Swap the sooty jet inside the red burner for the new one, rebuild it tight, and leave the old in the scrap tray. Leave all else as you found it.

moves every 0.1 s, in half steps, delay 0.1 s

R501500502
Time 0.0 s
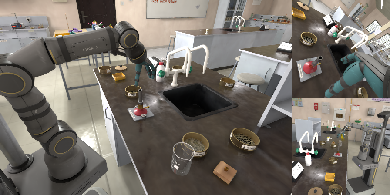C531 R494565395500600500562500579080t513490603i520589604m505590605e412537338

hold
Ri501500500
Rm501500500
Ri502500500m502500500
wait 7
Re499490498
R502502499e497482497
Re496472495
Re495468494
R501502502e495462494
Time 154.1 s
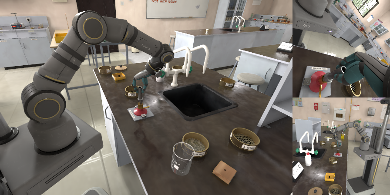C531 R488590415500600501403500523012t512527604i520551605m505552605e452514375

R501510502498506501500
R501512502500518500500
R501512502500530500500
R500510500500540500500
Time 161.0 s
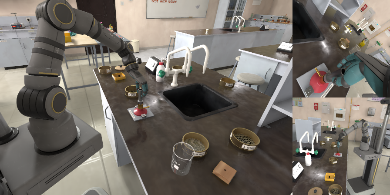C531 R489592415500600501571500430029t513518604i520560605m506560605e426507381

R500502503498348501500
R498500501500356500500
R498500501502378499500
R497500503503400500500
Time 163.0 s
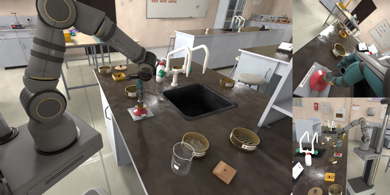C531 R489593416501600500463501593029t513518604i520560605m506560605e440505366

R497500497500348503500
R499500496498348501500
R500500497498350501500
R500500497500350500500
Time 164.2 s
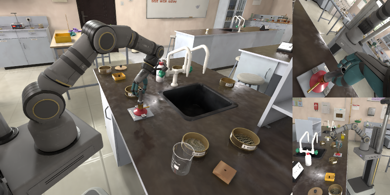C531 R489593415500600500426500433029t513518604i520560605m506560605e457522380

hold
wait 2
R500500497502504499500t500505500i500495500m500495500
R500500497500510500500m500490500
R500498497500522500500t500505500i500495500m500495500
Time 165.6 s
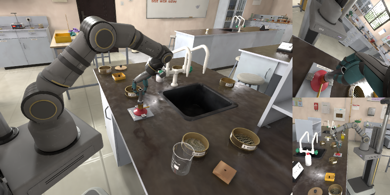C531 R489593415501600500400501506012t512526604i520551605m505551605e458517371

R500498503500654500500
R501498502500654500500
R501498502500652500500
R501498502501652502500
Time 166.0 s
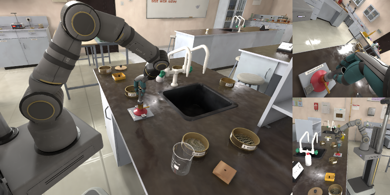C531 R489593416501600499446501584012t513525604i520550604m505550604e445505360

R503498500500650500500
R503498500500638500500
R502500499500626500500
R502500499500610500500
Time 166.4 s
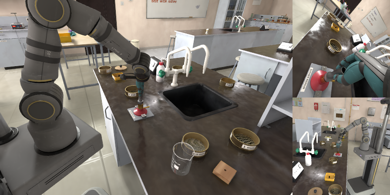C531 R489593416500600499514501599012t513525604i520550604m505550604e434500357

R502498499502586499500
R503498500502566499500
R503498500502550499500
R501500502500544500500
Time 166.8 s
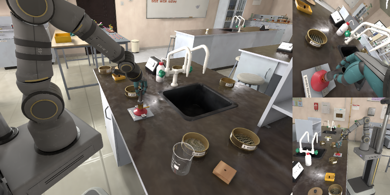C531 R489593415499600499565501576012t513526604i520551605m505551605e426498355

R501500502500544500500
R501500502500544500500
R503498500500548500500
R503500500500560500500
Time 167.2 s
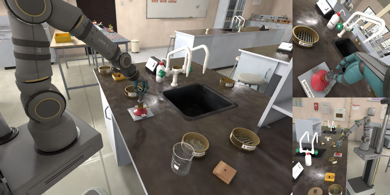C531 R489593416499600499579501561012t513526604i520551605m505551605e425498355

R504498499500574497500
R504498499500588497500
R504498499499606496500
R504498499499626498500
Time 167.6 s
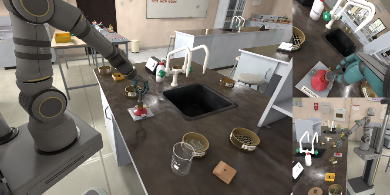C531 R489593416499600500596501530012t512527604i520551605m505551605e425499357

R504498499499642498500
R503500497499648498500
R502500496499652498500
R500500497499652498500
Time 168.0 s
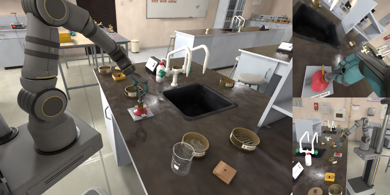C531 R489593416499600501591501460012t513525604i520550604m505550605e430502368

R500500497498654501500
R500500497498654501500
R500500497498652501500
R500500497498650501500
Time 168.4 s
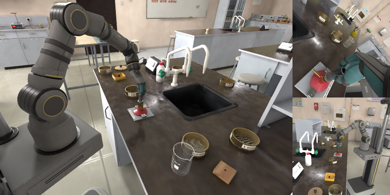C531 R489593415500600501531500405012t512525604i520550604m505550605e438511382

R499498498500636503500e559550521
R500498500501618502500
R500500497501604502500e527530514
R500500497501584502500e501526526
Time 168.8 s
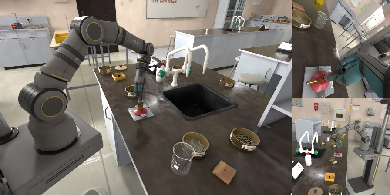C531 R489593415501600500451500413012t512525604i520550604m505550605e448520387

R500498500501554502500
hold
hold
hold
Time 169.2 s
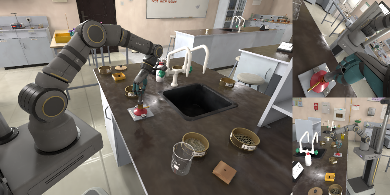C531 R489593415500600500428500431012t512525604i520550604m505550604e447523390

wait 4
R502498499
hold
R500498497
hold
hold
hold
R502498499500496500500t501509498i499497499m500497499
R502496499500490500500t500501500i500499500m500499500
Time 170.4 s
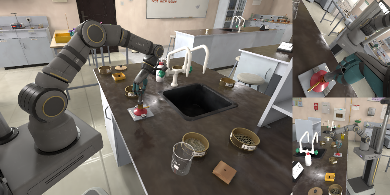C531 R489593415500600500427500431012t512525604i520550604m505550605e447522390

R500496500500478500500t500499500i500501500m500501500
R500498500500462500500t500499500i500502500m500501500
R502498499500440500500t500498500i500502500m500502500
R502500499500418500500t500498500i500503500m500503500
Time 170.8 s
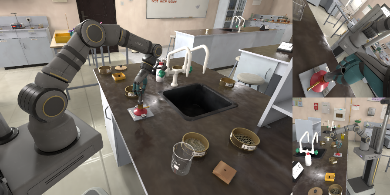C531 R489593415500600500434500425015t512523604i520551605m505551605e446522390

R502500499500392500500t500494500i500506501m500509500
R502498499500372500500i500506501m500507500
R502498499500358500500t500497500i500505500
R502498499500352500500m501502500
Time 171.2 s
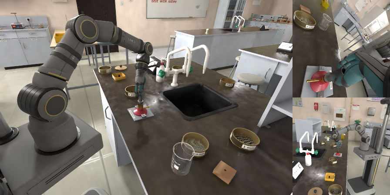C531 R489593415500600501490501400027t512518604i520558605m505559605e437515388

R500498500500348500500i500502500
R501498502499348498500
R501498502499348498500
R500500503500348500500
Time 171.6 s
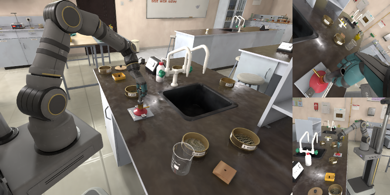C531 R489593415500600501559501419029t512518604i520560605m506560605e430507380

R500500503500348500500
R498500501500352500500
R498500501500372500500
R498500501500394500500
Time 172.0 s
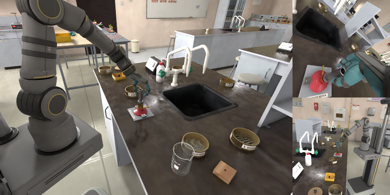C531 R490593415500600500599500489029t512518604i520560605m506560605e425500364

R498500501501412502500
R498500501501422502500
R501498502503434500500
R503498500502444499500
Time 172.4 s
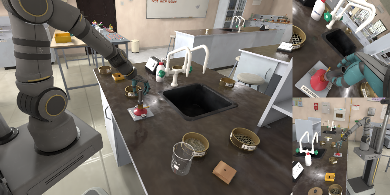C531 R488593415498600499588502547029t512518604i520560605m506560605e424499356

R504498502500452497500
R503500500500456497500
R503500500502456499500
R503498500502456499500
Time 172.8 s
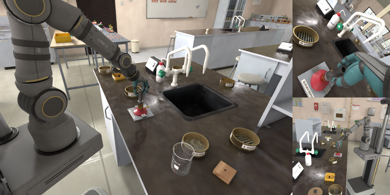C531 R489593415499600499575501566029t512518604i520560605m506560605e424499355

R503498503502452499500
R501498504500432500500
R501498504501408502500
R501496504503384500500
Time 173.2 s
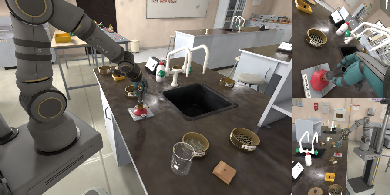C531 R489593415500600499555501583029t512518604i520560605m506560605e426499356

R501496504504366499500
R501498502504356499500
R500498500503350500500
R500500497501348502500
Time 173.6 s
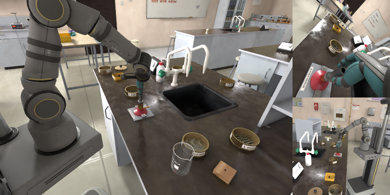C531 R489593416500600499491501600029t512518604i520560605m506560605e436502361

R500500497501348502500
R499500496500348503500
R499500496498350501500
R500500497498350501500
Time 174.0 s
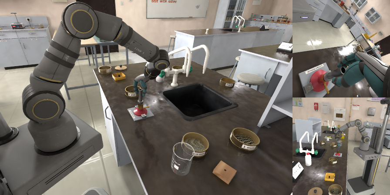C531 R489593416501600500420501560029t512518604i520560605m506560605e450511370

R500500497500350500500
R502498499501360502500
R502498499500378503500
R500498500498396501500
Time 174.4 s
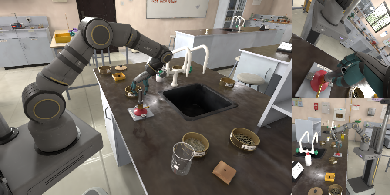C531 R489593415501600500402501482029t512518604i520560605m506560605e455519378

R499500498498412501500e513510497
R500500500500440500500e520506483
R502498499502466499500
hold
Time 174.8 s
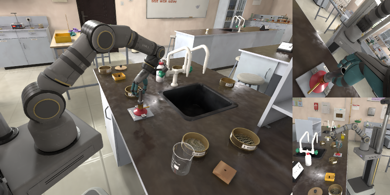C531 R488593415500600500423500436029t512518604i520560605m506560605e457522380

hold
hold
hold
R503500500500504500500t501503500i500497500m500497500
R503500500500510500500t501509500i500495500m500492500
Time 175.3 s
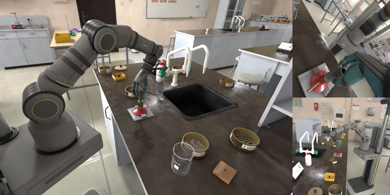C531 R489593415500600501427501431029t512518604i520560605m506560605e458522378

R503500500498524501500t500505500i500495500m500495500
R500498500498538501500t500505500i500495500m500495500
R500498500500560500500t500502500i500495500m500496500
R500500500500582500500t500501500i500499500m500499500
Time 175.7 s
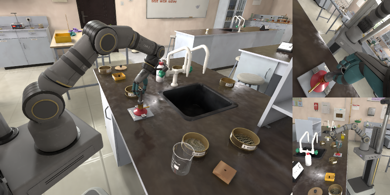C531 R489593415500600500421500439018t512524605i520555605m506554605e458522378

R500500500500608500500t501506498i500498499m500498499
R500500500500628500500t501513496i499496498m499495497
R500498500500642500500t502514495i499495498
R498498501500650500500t502514495i499495498m499494497
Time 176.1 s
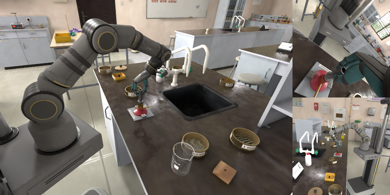C531 R489593415501600500401501487013t512526604i520552605m505552605e459520373

R498498501501652502500t503513496m500495498
R500498503501652502500t503514496i499494498m500494498
R500496503501652502500
R501498502500652500500
